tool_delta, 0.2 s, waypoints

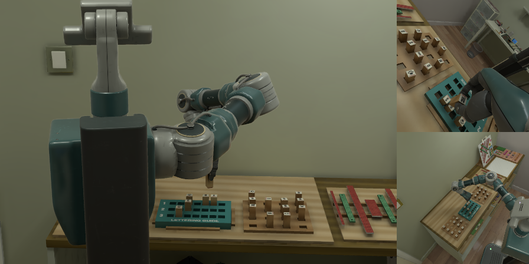R 35 708 1783, 1 100 0, 34 -1 -94, 5, tips 15 32 124, 16 60 126, 7 45 62, -10 43 56, -22 42 51. Base. Camera 830, 0 31 95, 100 0 0

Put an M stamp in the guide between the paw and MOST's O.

R476494506500500534495t501513496i502487495m500499501r500500500l500500500 B500500500
